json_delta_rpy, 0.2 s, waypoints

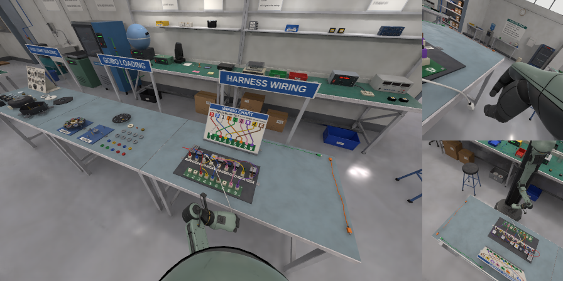R 427 -27 811, 22 -28 -93, -3 -96 28, 11, tips 19 35 148, 20 78 150, 8 52 90, -13 48 80. Base. Head 12 42. Camera 112 17 1661, 73 15 -67, 21 -98 0

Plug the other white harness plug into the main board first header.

{"arm": {"position": {"x": 2.1, "y": -0.3, "z": -4.7}, "rotation": {"roll": 0.2, "pitch": -0.3, "yaw": 0.5}, "grip": 0.09, "thumb": {"thumb_x": 0.0, "thumb_y": 1.1, "thumb_z": 0.0}, "index": {"index_x": 0.0, "index_y": -2.0, "index_z": 0.0}, "middle": {"middle_x": 0.0, "middle_y": 0.1, "middle_z": 0.2}, "ring": {"ring_x": -0.3, "ring_y": -0.2, "ring_z": -0.3}}, "base": {"forward": 0.1, "left": 0.0, "turn_left": 0.0}, "head": {"pan": 0.5, "tilt": -0.5}}
